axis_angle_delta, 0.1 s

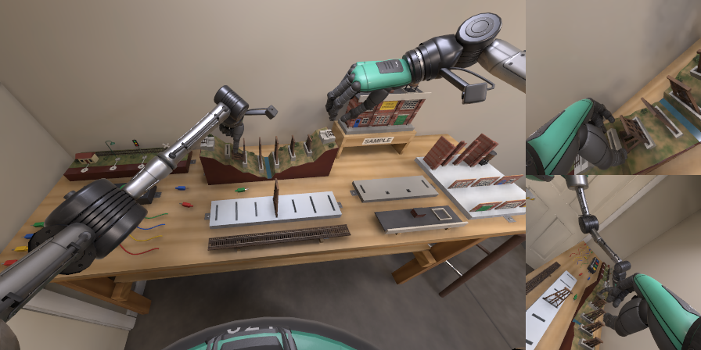R 471 -223 1203, 27 33 -91, 2 94 34, 17, tips 15 31 124, 24 64 125, 6 63 125, -10 40 66, -21 39 59. L 632 27 1019, 0 13 -99, -100 1 0, 34, tips 15 -13 124, 15 -80 126, 6 -43 74, -10 -40 66, -21 -39 59. Base. Head -6 46. Camera 88 -8 1437, 68 -7 -73, -10 -99 0

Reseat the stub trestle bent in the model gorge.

right position: 0.0 0.0 0.0; gripper: 1.7; thumb: 0.0 0.0 0.0; index: 0.0 0.0 0.0; middle: 0.0 0.0 0.0; ring: 0.0 0.0 0.0; little: 0.0 0.0 0.0
left position: 0.0 0.0 -1.8; thumb: 0.0 0.0 0.0; index: -0.1 0.0 0.0; middle: 0.0 0.0 0.0; ring: 0.0 0.0 0.0; little: 0.0 0.0 0.0
base: 0.0 0.0 0.0
head: 0.1 0.0
